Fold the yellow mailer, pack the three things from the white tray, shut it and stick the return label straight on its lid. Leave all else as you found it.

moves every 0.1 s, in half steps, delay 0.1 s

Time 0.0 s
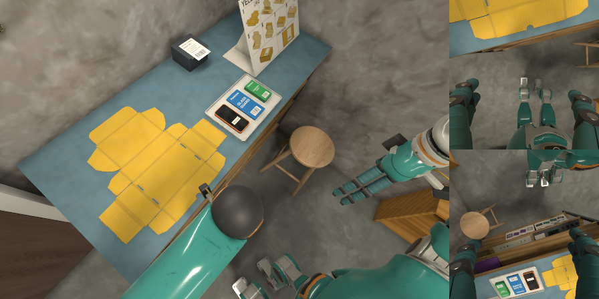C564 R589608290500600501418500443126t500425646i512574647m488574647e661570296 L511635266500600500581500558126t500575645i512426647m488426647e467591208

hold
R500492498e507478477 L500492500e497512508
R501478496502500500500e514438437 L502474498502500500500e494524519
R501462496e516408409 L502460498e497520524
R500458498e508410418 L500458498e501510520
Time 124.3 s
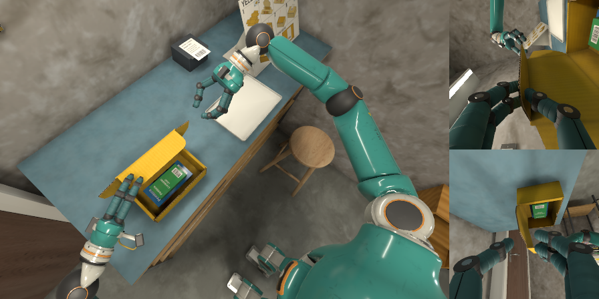C564 R497629345442565452564500423030t500476645i512523646m488523647e598615349 L456632290532487594469592523000t500508645i512490646m488496645e472667174

L496510503523500527500e519524525
L498506502516500518500e512516516
hold
hold
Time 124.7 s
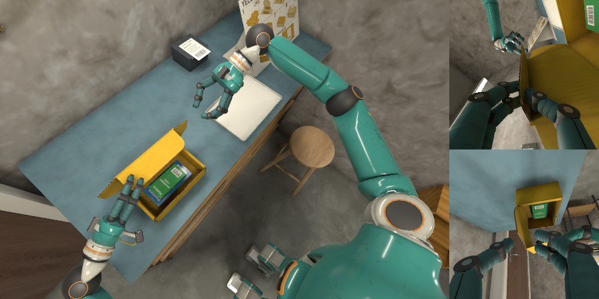C564 R497629345442566452564500423030t500476645i512523646m488523647e598615349 L456633290534480592456583534000t500508645i512490646m488496645e474670177

L500498500500498502500
hold
hold
R489500509 L493494507491500491500
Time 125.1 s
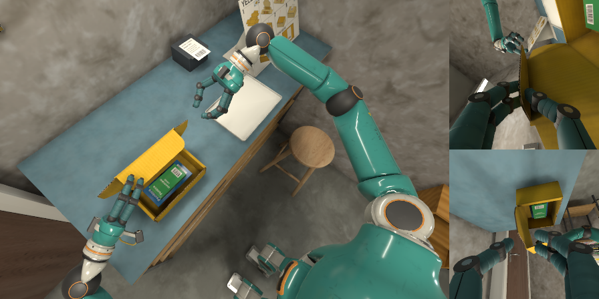C564 R497629344442565452564500423030t500476645i512523646m488523647e598615349 L456633290534481592456583534000t500508645i512490646m488496645e474670177

R480500518 L484488512481500477500t500483491i500518491m500507497
R475500519 L482486516477500473500t500494498i500506498m500502499
R475502519 L482484514479498475500t500501500i500499500m500499500
R485500510 L487484510479498475500t500502500i500498500m500498500
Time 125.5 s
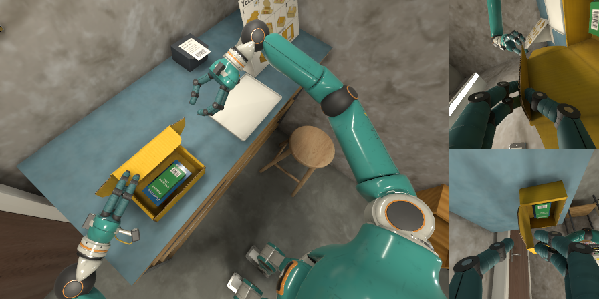C564 R492629348442565452564500423030t500476645i512523646m488523647e591615348 L453631293532488594470593522000t500509645i512489647m488496645e469662177

R496500503 L491486507479500475500t500499499i500501499m500500499
L495488505479500475500t500500499i500501499m500499500
L495488505479500477500t500503499i500499499m500496500
L496488503479500475500t500513500i500490499m500486501e479454489
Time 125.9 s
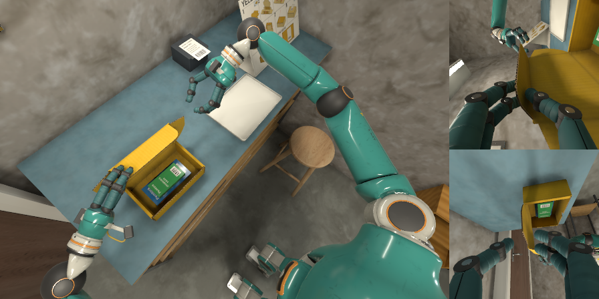C564 R491629349442566452564500423030t500476645i512523646m488523647e590615348 L451628294530497595489599507003t500510645i512486647m488495645e464654175

L496488501481500475500t500508500i500496499m500492501
L498486502481500477500t500512500i500489499m500486501
L494488497482500480500t500508500i500492500m500489501
R500500500 L470490466497500496500i500494501
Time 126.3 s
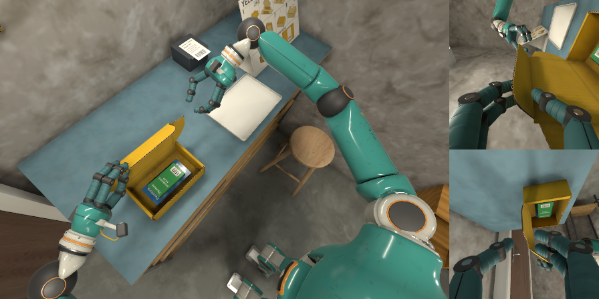C564 R491629349442566452564500423030t500476645i512523646m488523647e590615348 L450625295530505595507599493025t500522645i512477646m488482646e460645174

L449498439510500513500t500501501i500501501m500497501
L453502444511506526500
L468502464508512531500m500501500
L480500481506514533500t500499500i500502500e495486511
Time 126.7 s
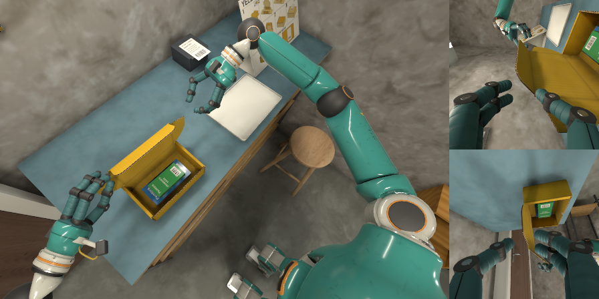C564 R491629349442566452564500423030t500476645i512523646m488523647e590615348 L441624284532505595496600497032t500525646i512476647m488477647e461647171

L487502490504514535500
L487500490502514534500
L489502493502514533500
L489500495502514533500
